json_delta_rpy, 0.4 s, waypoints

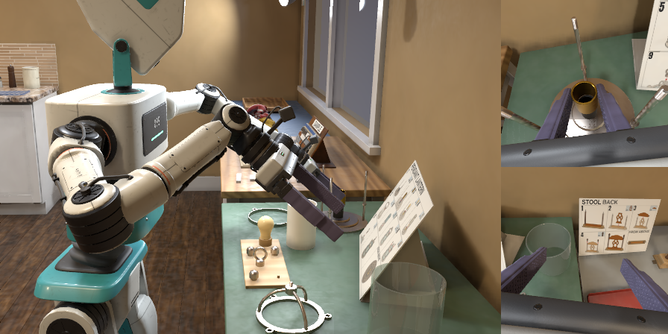R 562 -291 325, 76 -5 -64, -7 -100 0, 128. L 619 525 108, 75 12 -65, 15 -99 -1, 42. Base. Camera 504 -1233 682, -10 96 -27, 99 11 1

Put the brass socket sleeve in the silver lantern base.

{"right": {"position": {"x": -0.1, "y": -0.2, "z": 0.0}}, "left": {"position": {"x": -0.3, "y": -1.0, "z": -10.3}, "grip": 0.28}}
